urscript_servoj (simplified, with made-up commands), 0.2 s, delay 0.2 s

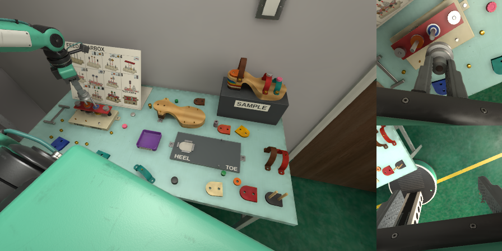R joints 147 61 -120 97 -62 108 -147, 495 -412 522, 0 0 -100, 0 -100 0, 110. L joints 6 109 -33 95 109 -64 -34, 407 685 192, 0 0 -100, -47 -88 0, 19. Torso joints 676. Base. Head 27 52. Camera 120 35 660, 55 28 -79, 46 -89 0
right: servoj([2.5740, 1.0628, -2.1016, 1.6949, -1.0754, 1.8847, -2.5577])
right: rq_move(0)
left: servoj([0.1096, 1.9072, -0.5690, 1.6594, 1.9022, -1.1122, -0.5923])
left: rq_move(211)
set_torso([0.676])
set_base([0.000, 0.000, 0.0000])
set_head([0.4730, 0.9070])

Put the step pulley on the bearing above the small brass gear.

right: servoj([2.5752, 1.0645, -2.1015, 1.6964, -1.0755, 1.8857, -2.5574])
left: servoj([0.0391, 1.8271, -0.4373, 1.5903, 1.8392, -1.1751, -0.5822])
left: rq_move(255)
set_base([0.000, 0.000, 0.0004])
set_head([0.4717, 0.9071])
